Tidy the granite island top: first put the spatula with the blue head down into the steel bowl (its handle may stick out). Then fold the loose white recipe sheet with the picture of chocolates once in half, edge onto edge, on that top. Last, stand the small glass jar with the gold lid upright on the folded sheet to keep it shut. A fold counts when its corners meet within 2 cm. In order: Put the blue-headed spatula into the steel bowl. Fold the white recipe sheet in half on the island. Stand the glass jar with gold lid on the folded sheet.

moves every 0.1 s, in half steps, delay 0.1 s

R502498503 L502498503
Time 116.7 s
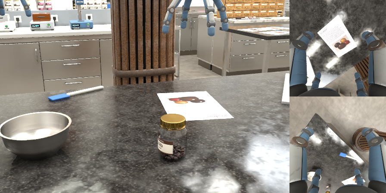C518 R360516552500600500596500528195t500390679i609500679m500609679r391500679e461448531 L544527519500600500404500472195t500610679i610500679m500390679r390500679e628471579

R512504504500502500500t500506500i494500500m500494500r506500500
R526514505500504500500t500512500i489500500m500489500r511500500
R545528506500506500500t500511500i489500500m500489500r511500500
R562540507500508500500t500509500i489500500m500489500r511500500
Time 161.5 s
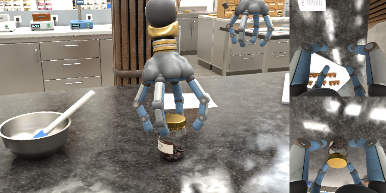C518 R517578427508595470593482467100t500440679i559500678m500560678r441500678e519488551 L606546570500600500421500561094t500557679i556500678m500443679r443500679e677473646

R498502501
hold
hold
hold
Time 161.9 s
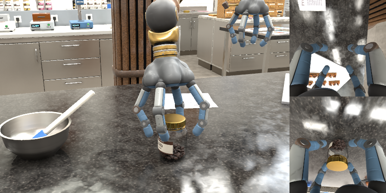C518 R517580426509595470593481467103t500438679i562500679m500561679r438500679e518489550 L606546570500600500421500561094t500557679i556500678m500443679r443500679e677473646

hold
hold
hold
R497500502
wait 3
Rt500505500i495500500m500494500r506500500
Rt500511500i489500500m500489500r511500500
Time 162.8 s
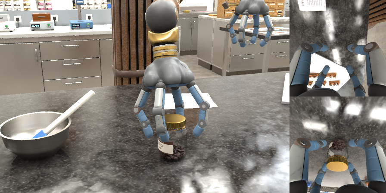C518 R517580426509595470593481467103t500438679i562500679m500561679r438500679e518489550 L606546570500600500421500561094t500557679i556500678m500443679r443500679e677473646

Rt500512500i488500500m500488500r512500500
Rt500512500i488500500m500488500r512500500
Rt500512500i489500500m500488500r512500500
Rt500512500i489500500m500488500r512500500
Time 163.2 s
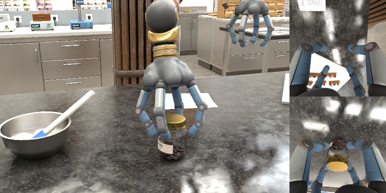C518 R517580426509595470593481467079t500451679i550500679m500549679r450500679e518489550 L606546570500600500421500561094t500557679i556500678m500443679r443500679e677473646

Rt500501499i498500499m500497499r503500499
Rt500505497i492500497m500491496r509500496
Rt500511495i484500493m500482492r517500492
Rt500515494i479501492m500478491r521500491
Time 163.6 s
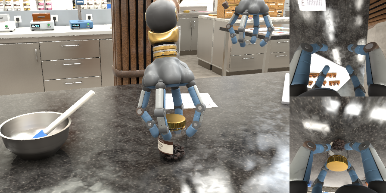C518 R517580426509595470593481467067t500457678i544499678m500543679r457500679e518489550 L606546570500600500421500561094t500557679i556500678m500443679r443500679e677473646

R497496502t500514495i480501493r520500492
Rm500480492
hold
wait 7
R497478502
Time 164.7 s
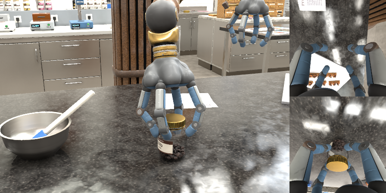C518 R517580426509595470593481467064t500458678i542500678m500542678r458500678e518489550 L606546570500600500421500561094t500557679i556500678m500443679r443500679e677473646

R498454504
R501432513
R503422528
R509436558
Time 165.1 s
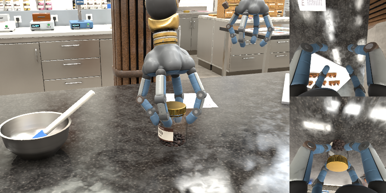C518 R517568429509595470593481467064t500458678i542500678m500542678r458500678e523481553 L606546570500600500421500561094t500557679i556500678m500443679r443500679e677473646

R515458584
R519478598
R519492603
R520500604
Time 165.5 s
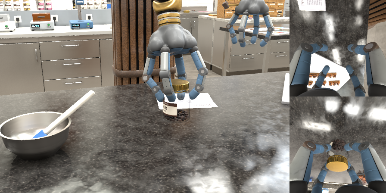C518 R522562449509595469592480467064t500458678i542500678m500542678r458500678e540475570 L606546570500600500421500561094t500557679i556500678m500443679r443500679e677473646

R519502605i481500492r519500493
R518500604
R519500605e546498580
R520500604e542502582
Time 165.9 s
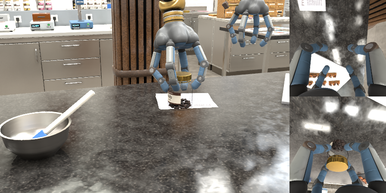C518 R526562471509595469592480467064t500458678i542500678m500542678r458500678e553472589 L606546570500600500421500561094t500557679i556500678m500443679r443500679e677473646

R520500604e538494587 Le502508499
R519500605e533494585
R519500605e528496586
R520498604e524488591 Le500506500
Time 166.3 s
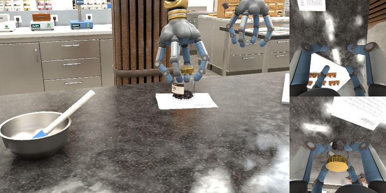C518 R531562491509595469592481467064t500458678i542500678m500542678r458500678e559470605 L606546570500600500421500561094t500557679i556500678m500443679r443500679e677473646

R520502604e519490591
R519502603e514494590
R519502598
R514520582
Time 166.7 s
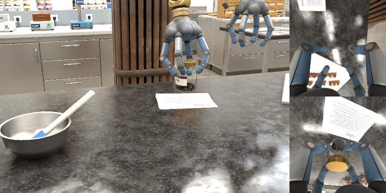C518 R536563515509595469593481467064t500458678i542500678m500542678r458500678e564467631 L606547570500600500421500561094t500557679i556500678m500443679r443500679e677474646

R510532559
R502540531
R501538513
R498522504
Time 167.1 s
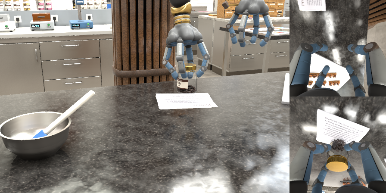C518 R538571524509595470593481467064t500458678i542500678m500542678r458500678e565471638 L606546570500600500421500561094t500557679i556500678m500443679r443500679e677474645

R497506502502500499500
hold
hold
R499506503
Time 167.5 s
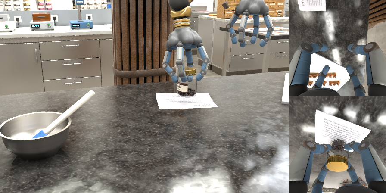C518 R538572524509595470592481467064t500458678i542500678m500542678r458500678e565472638 L606546570500600500421500561094t500557679i556500678m500443679r443500679e677474646

R498518501
R497522502i481499492
R497520502
R497520502
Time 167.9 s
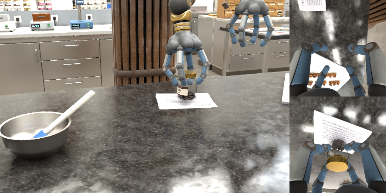C518 R538577524509595471592481467064t500458678i542499678m500542678r458500678e565475637 L606546570500600500421500561094t500557679i556500678m500443679r443500679e677474646

R497520502
hold
R498500501
hold
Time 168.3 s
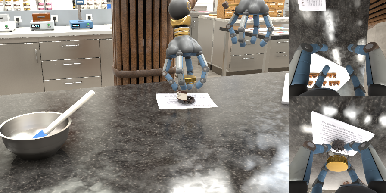C518 R538580524509595471592481467064t500458678i542499678m500542678r458500678e565477637 L606546570500600500421500561094t500557679i556500678m500443679r443500679e677474646

hold
R497500502t500510496i485499494m500485494r514500495
Rt500504499i495500499m500495499r505500499
Rt500499500i501500500m500501500r499500500
R498496501t500499500i501500500m500501500r499500500
